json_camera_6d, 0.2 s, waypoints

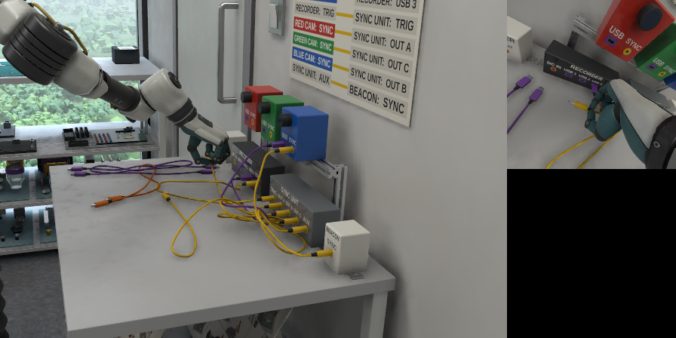R -100 -5 1394, -3 91 42, 99 -2 11, 0, tips 17 38 106, 19 53 108, 7 45 63, -10 43 56, -22 42 51. Base. Camera 494, 3 -95 -31
{"arm": {"position": [-0.100, -0.005, 1.394], "rotation": [-0.111, -0.423, 0.899, 0.993, -0.023, 0.112], "gripper": 0.000, "thumb": [0.017, 0.038, 0.106], "index": [0.019, 0.053, 0.108], "middle": [0.007, 0.045, 0.063], "ring": [-0.010, 0.043, 0.056], "little": [-0.022, 0.042, 0.051]}, "base": [0.000, 0.000, 0.000]}

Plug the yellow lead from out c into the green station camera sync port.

{"arm": {"position": [-0.085, -0.030, 1.339], "rotation": [0.371, -0.433, 0.821, 0.904, -0.034, -0.427], "gripper": 0.000, "thumb": [0.019, 0.050, 0.100], "index": [0.021, 0.042, 0.102], "middle": [0.007, 0.045, 0.063], "ring": [-0.010, 0.043, 0.056], "little": [-0.021, 0.041, 0.051]}, "base": [0.000, 0.000, 0.001]}
